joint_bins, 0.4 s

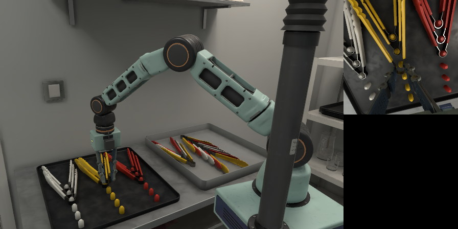R joints -47 49 -6 79 6 51 31, 458 406 77, 0 0 -100, 15 -99 0, 25. Torso joints 425. Base. Camera -447 525 614, 88 -36 -31, -37 -93 3

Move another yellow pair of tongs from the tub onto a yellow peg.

128 133 129 129 128 122 128 0 128 128 128 128
